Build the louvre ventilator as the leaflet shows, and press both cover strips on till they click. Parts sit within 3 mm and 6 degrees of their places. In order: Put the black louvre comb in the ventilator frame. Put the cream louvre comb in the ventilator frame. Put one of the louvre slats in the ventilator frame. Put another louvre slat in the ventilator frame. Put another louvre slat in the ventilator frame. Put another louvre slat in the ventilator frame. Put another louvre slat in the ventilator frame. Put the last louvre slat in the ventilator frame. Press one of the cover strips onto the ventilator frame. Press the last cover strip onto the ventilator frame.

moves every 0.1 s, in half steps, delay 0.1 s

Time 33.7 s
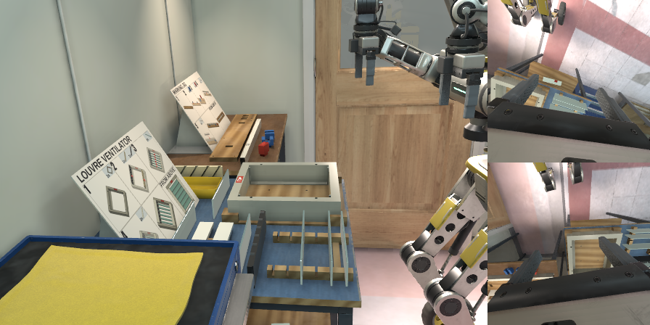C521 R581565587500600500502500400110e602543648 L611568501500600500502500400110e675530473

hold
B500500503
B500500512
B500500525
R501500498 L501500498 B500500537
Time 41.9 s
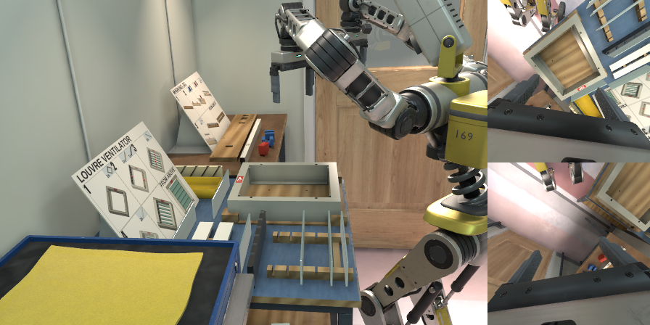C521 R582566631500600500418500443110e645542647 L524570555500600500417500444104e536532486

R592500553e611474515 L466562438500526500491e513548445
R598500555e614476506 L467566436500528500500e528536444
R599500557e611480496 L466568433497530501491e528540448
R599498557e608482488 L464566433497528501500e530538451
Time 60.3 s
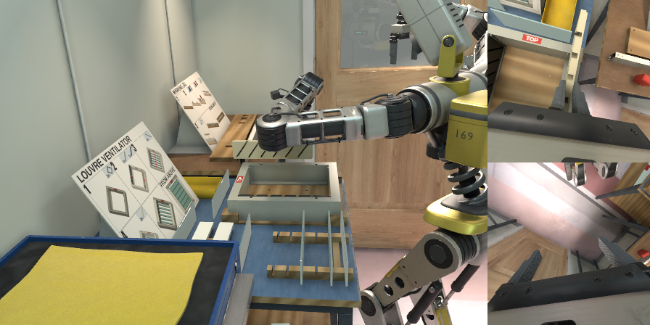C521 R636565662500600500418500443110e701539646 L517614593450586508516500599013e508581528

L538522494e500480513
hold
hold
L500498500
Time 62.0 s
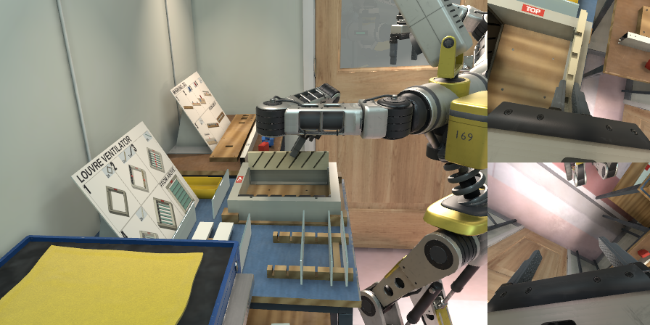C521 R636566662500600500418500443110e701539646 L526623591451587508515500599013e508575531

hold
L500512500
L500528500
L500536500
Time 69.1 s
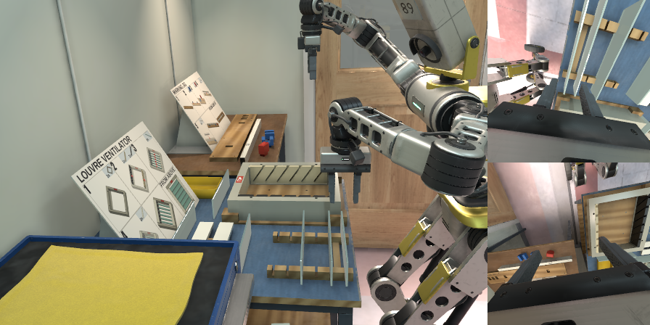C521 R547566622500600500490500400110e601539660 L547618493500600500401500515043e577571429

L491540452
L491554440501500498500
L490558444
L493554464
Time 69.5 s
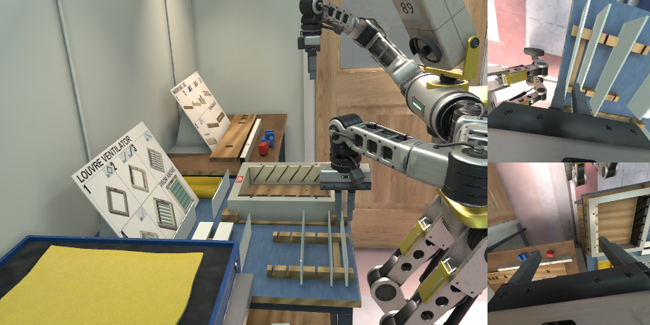C521 R547565621500600500490500400110e601539660 L545627484501600500401501516014e584575425

L499546485
L501526498
L500508500
hold
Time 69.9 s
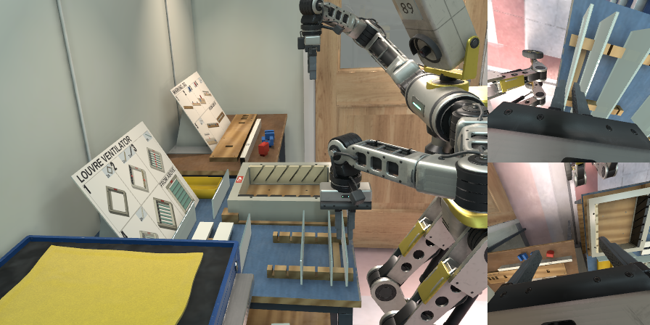C521 R547566622500600500490500400110e601539660 L544634480501600500401501516014e588577423

L500500500500500500486
hold
hold
hold
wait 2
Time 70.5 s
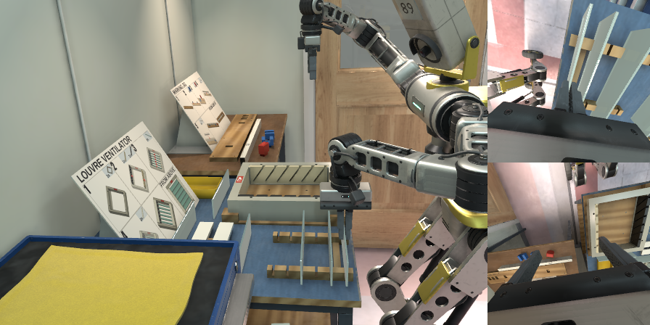C521 R547566622500600500490500400110e601539660 L544634480501600500401501516003e588577423

L500466500
L499430502e497480503
L501406511499500502500e492472504
L502406526500500506500e479472512
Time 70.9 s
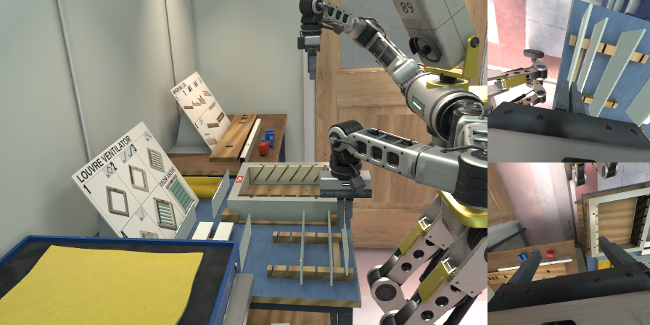C521 R547565622500600500490500400110e601538660 L544625481501600500401500516003e588575423

L507436560500500513500e461478521
L510472592502498520500e442478533
L511496610502500524500e430478544
L510502611504500527500e420482561
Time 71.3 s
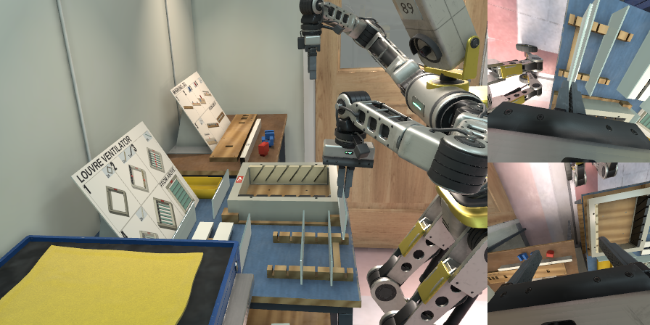C521 R547565621500600500490500400110e601539660 L546614495489599500402489515003e580570427

L510502611504500527500e415478576
L512502612504500525500
L515502611502500524500
L519500610504500525500
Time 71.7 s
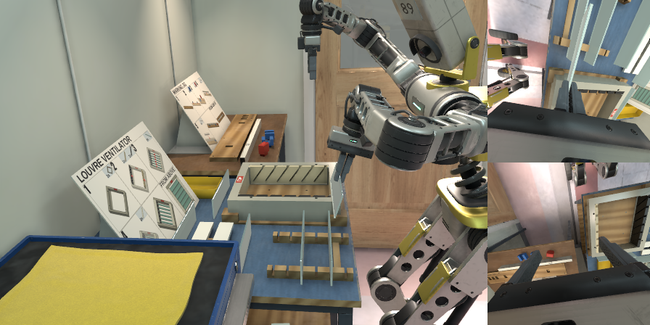C521 R547565622500600500490500400110e601539660 L548614519470595502406470515003e561565443

L529500607504500525500
L536500605502500524500
L538500604502498524500
L538502600503500522500e492462654
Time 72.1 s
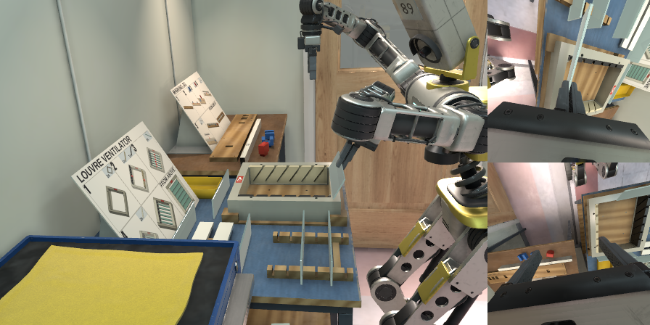C521 R547565622500600500490500400110e601539660 L555614542453588503413453514003e547560473

L520516577502500518500e508460617
L501526551502500513500e507484572
L493520525e502502532
L497508508
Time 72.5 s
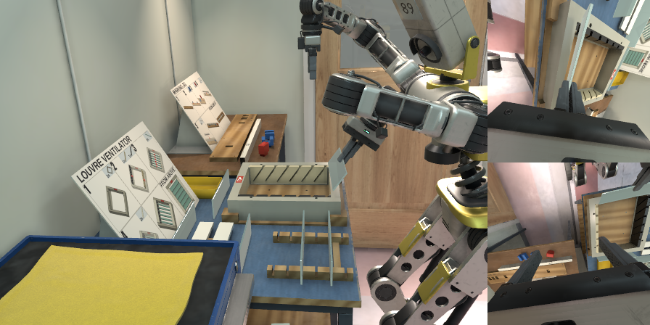C521 R547565622500600500490500400110e601539660 L558618557443582504419443513003e547554499

hold
hold
hold
L493510502
L487520502
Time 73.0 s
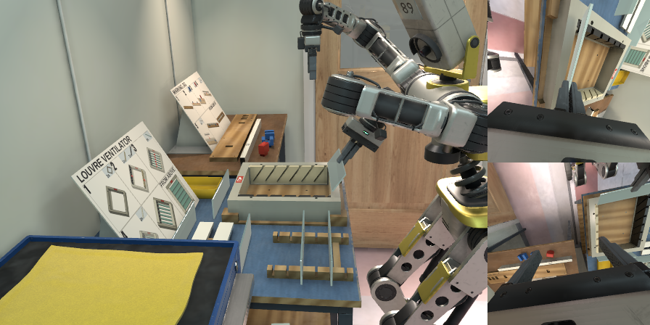C521 R547566622500600500490500400110e601539660 L558619558443582504419443513003e547555500

L488516504
L496508507
L497506503504504499500
L494508498509506499500
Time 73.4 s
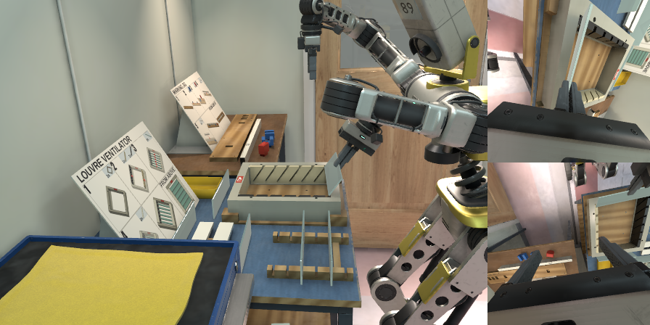C521 R547566622500600500490500400110e601539660 L555622559443582505419443513003e546557500

L491512497
L490514499
L487518500
L487520502
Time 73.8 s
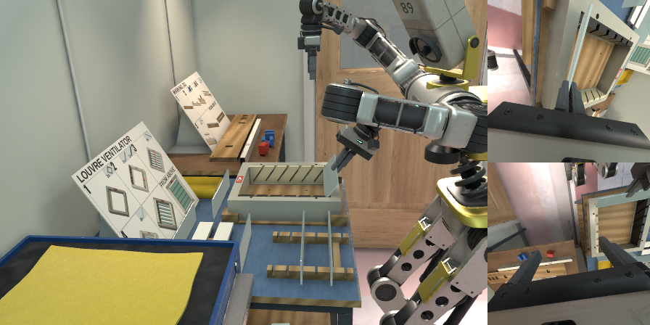C521 R547566622500600500490500400110e601539660 L553625558443582509419443513003e545558497

L487518502
L491514501
L494510500
L496508501
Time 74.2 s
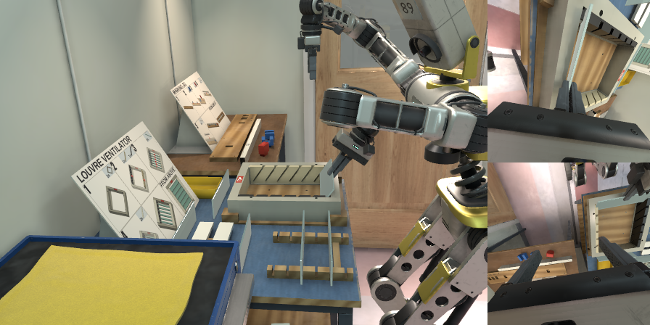C521 R547566622500600500490500400110e601539660 L551628559443582509419443513003e545561496

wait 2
L500500500
hold
L500500500500500500515
L500500500500500500509
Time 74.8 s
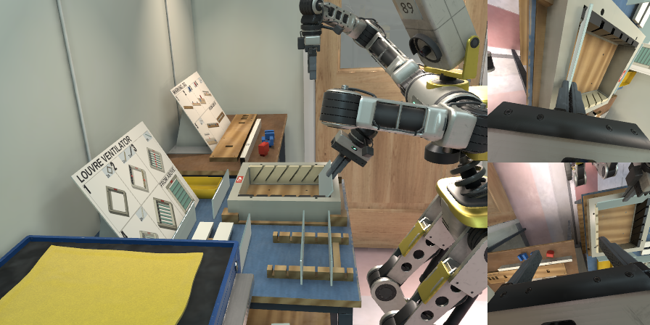C521 R547566622500600500490500400110e601539660 L550629559443582509419443513003e544561496

hold
hold
hold
hold
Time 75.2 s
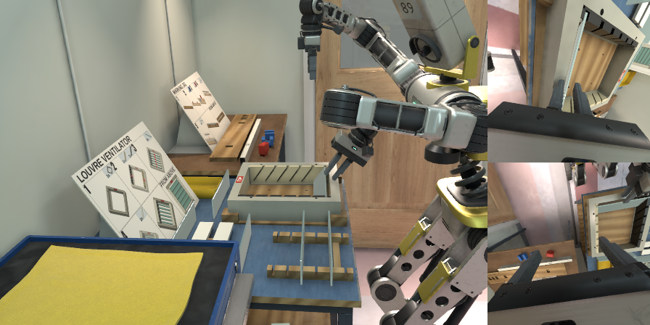C521 R547566622500600500490500400110e601539660 L550629559443582509419443513018e544561496

hold
hold
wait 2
L513476487499500497500
L521456469498500493506
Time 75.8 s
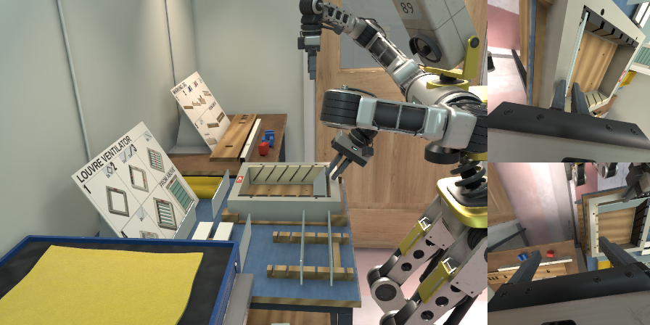C521 R547566622500600500490500400110e601539660 L550629559443582509419443513012e544562496

L508464439499500485500
L488482413497500478506
L478490399495500473500
L476492399495500473506
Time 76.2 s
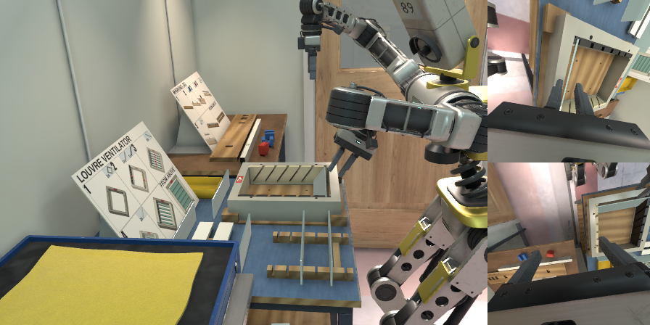C521 R547566622500600500490500400110e601539660 L552623547452588508414452514023e546558480

L475494400495500473500
L473494400495500473505e563510380
L473492400495500473500e567508398
L475490400495500473505
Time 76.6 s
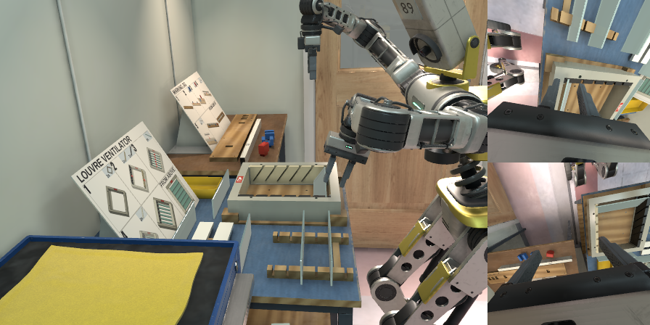C521 R547566622500600500490500400110e601539660 L546621525471596505406471515034e557560451

L476490399495500473500
L475492400495500473503
L479494414495500477500
L484494435496500482500
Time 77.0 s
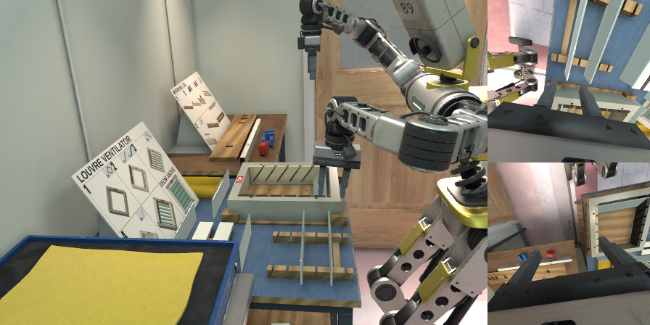C521 R547565622500600500490500400110e601539660 L541619503491600502402491516042e570564435

L491496463
L496498488499500497500
hold
hold
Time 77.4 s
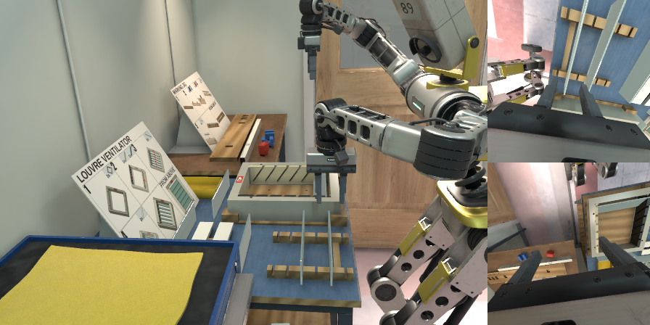C521 R547566622500600500490500400110e601539660 L539618494500600500401500516042e574566431

hold
L496516480500500500472
L493532459
L489546446
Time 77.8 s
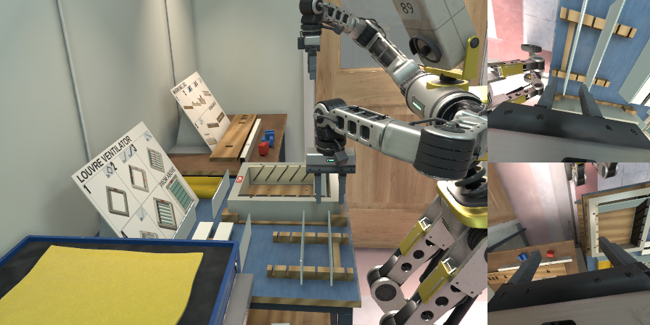C521 R547566622500600500490500400110e601539660 L538619493500600500401500516027e575566431

L490552444498500499500
L493552459
L496548480
L498542493e503508497
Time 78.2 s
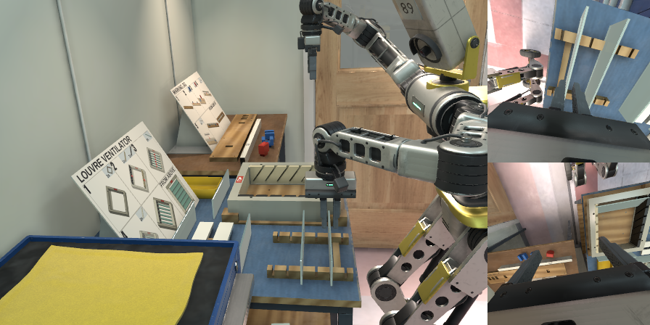C521 R547565621500600500490500400110e601539660 L536630482501600500401501516014e581571426

L500536500e497504501
L502522501e497498503
L500508500
hold
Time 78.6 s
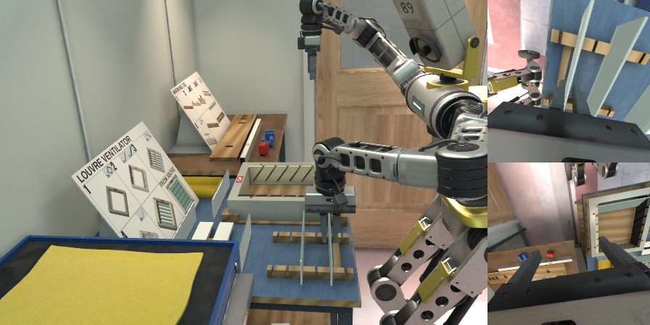C521 R547566622500600500490500400110e601539660 L536637481501600499401501516014e581572426

L500500500500500500486
hold
hold
hold
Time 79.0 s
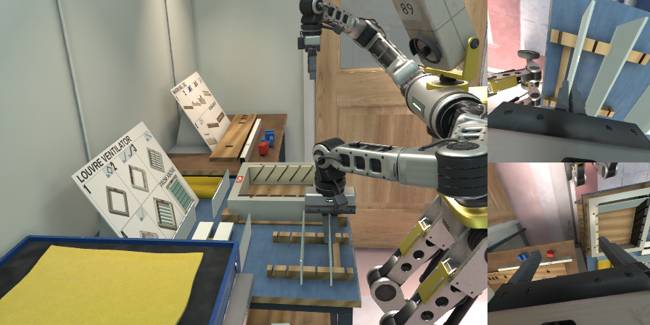C521 R547565622500600500490500400110e601539660 L536637481500600499401501516003e581572426

hold
hold
L500466500
L499430502
L501406511501500503500
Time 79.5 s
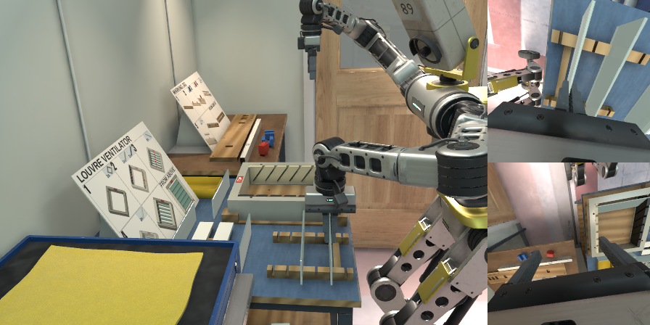C521 R547566621500600500490500400110e601539660 L536635481501600499401501516003e581572426

L504406525501500504500
L510436558502500513500
L515472592502498520500
L516494607502498524500
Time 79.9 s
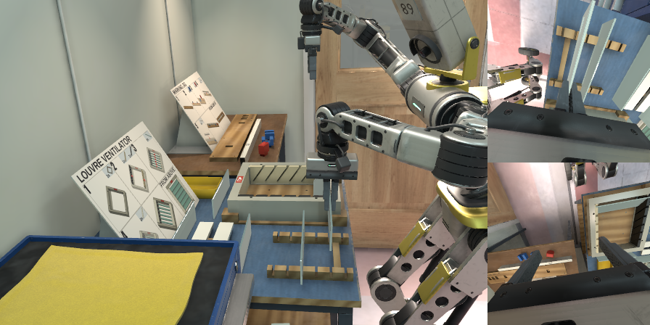C521 R547565621500600500490500400110e601539660 L537617488495600500401495516003e580567428

L517500610502500524500e438470551
L517502610504500525500
L517500610504500525500
L519500610504500525500
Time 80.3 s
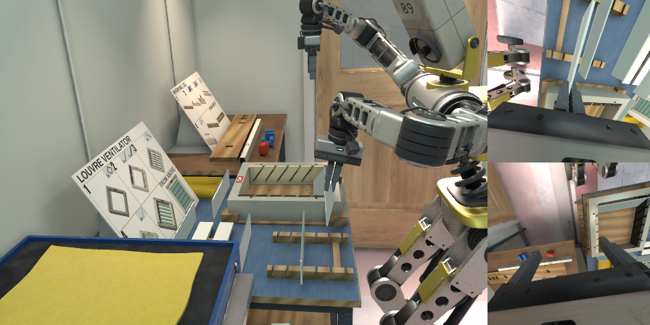C521 R547565622500600500490500400110e601539660 L541617511477597501404477515003e566561439

L519500610502500524500
L517502610502500524500e441472628
L517500610504500527500e453474636
L517498610504500527500e468480643
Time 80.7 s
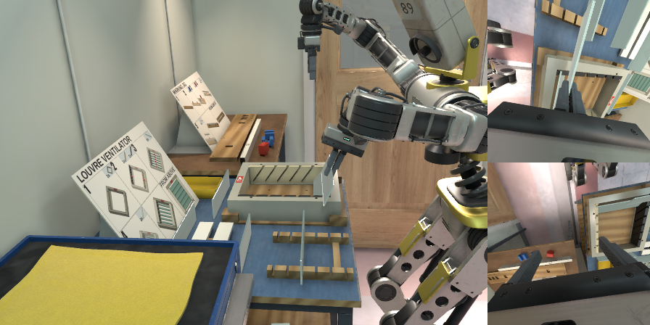C521 R547566622500600500490500400110e601539660 L545617535460592503409460514003e551556464

L517502605502500524500e480486637
L504516582502500518500
L490526554502500511500
L488520523
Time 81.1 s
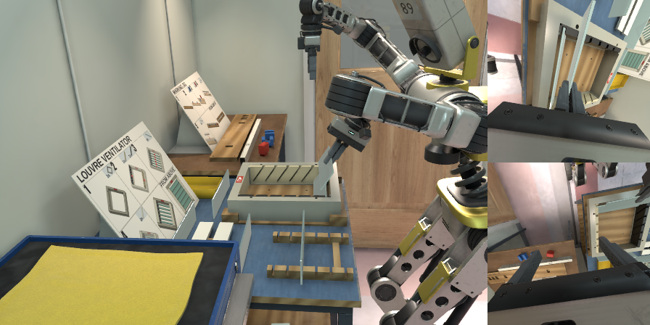C521 R547566622500600500490500400110e601539660 L547618556445583504418445513003e547553492

L496508507
L500500500
hold
hold
L494510500
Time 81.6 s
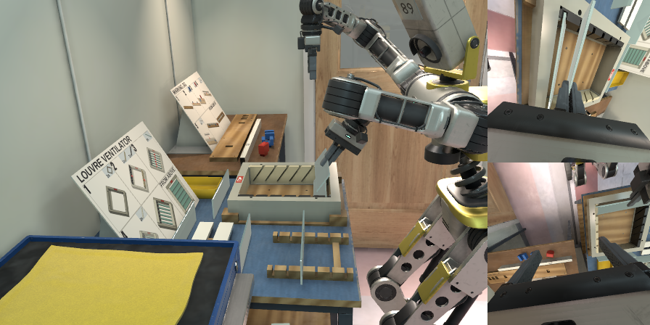C521 R547565622500600500490500400110e601539660 L546621559443582504419443513003e546555495

L489518502
L490516505
L496508505
L497506503504504501500
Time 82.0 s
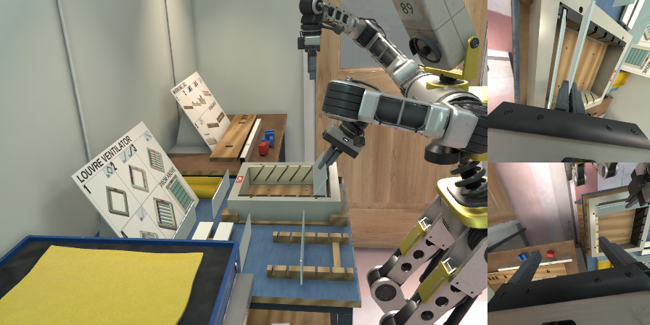C521 R547566622500600500490500400110e601539660 L544624560443582504419443513003e546557495

L494508500506506500500
L492512497
L490516499503502499500
L485522501
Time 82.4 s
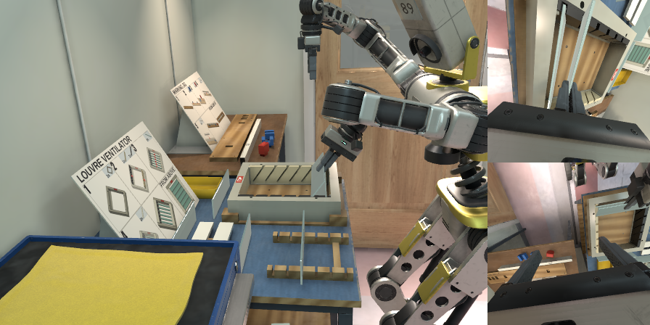C521 R547565621500600500490500400110e601539660 L543626560443582508419442513003e545558493

L478530501
L476534502
L477534505
L482528504
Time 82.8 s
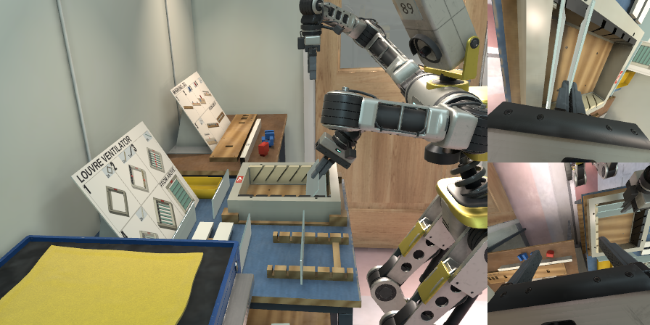C521 R547566622500600500490500400110e601539660 L538632560443582509419443513003e544562492

L485522501
L489514501
L494510500
L497504501
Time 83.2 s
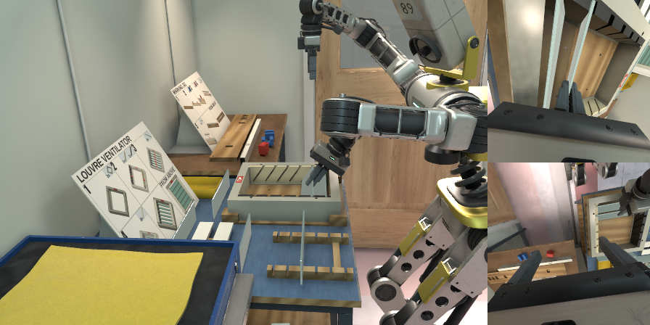C521 R547566622500600500490500400110e601539660 L535637561443582509419443513003e544566493

hold
hold
L500500500500500500515
L500500500500500500509
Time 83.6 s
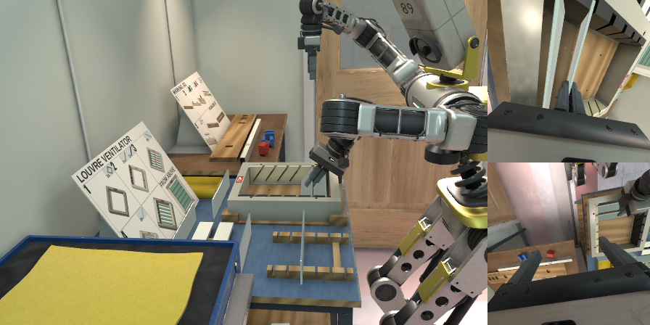C521 R547566622500600500490500400110e601539660 L535637561443582509419443513003e544566493

hold
hold
L509486499
L527462496e504470499
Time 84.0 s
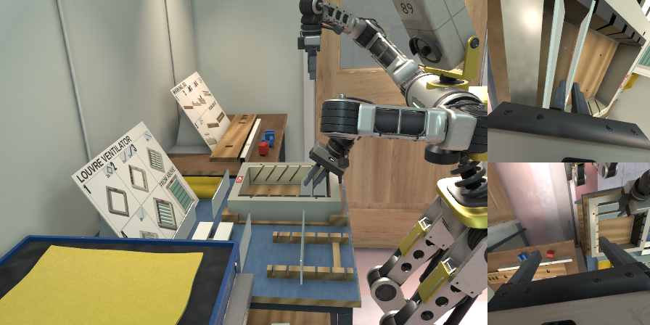C521 R547566622500600500490500400110e601539660 L535637561443582509419443513012e544566493

L537442485501500498500
L538432469498500493500
L519444445496500486507
L491466421496500480500
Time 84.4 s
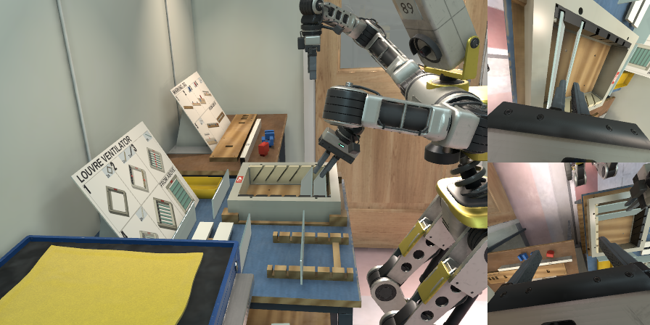C521 R547566622500600500490500400110e601539660 L542625556446584509417446513012e545559489

L473486406496500475504
L466494402495500473500
L466492404495500473505
L465492405496498473500e546504404
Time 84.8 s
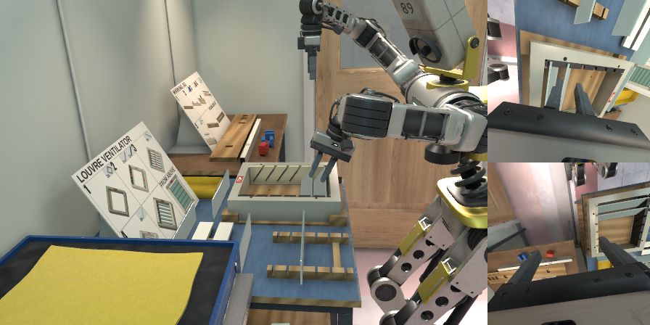C521 R547566622500600500490500400110e601539660 L536622536463593506409462515029e550558465

L466492404496498473505e547506419
L466492404495500473500
L467492404495500473505
L467492404495500473500
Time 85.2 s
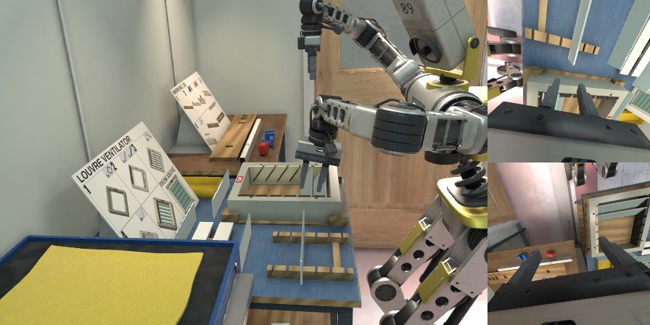C521 R547566622500600500490500400110e601539660 L529620516482598503403482515039e560560447

L469492411495500477503
L475494426496500480500
L483496450496500486500
L493498478
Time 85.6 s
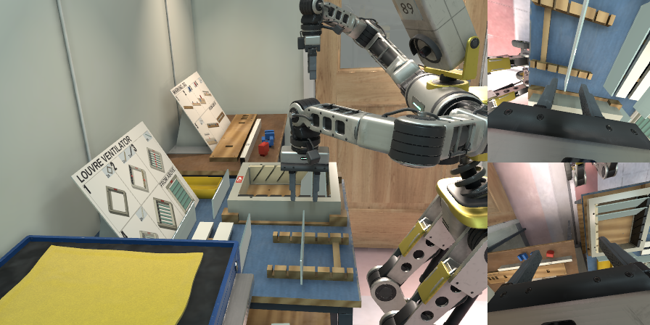C521 R547565622500600500490500400110e601539660 L523618498499600501401499515042e566563439

hold
hold
hold
hold
L496514480500500500472
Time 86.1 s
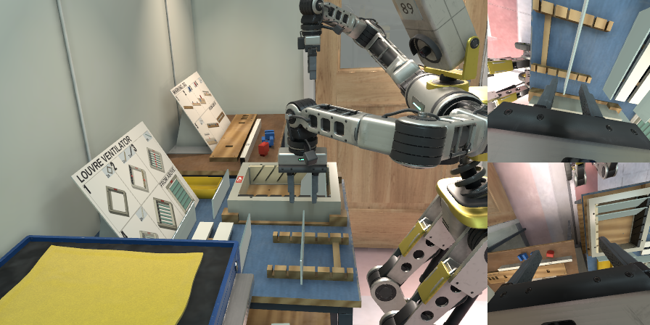C521 R547566622500600500490500400110e601539660 L523618497500600500401500515042e566563439

L493530459e517508482
L490546444
L489550441
L493552458
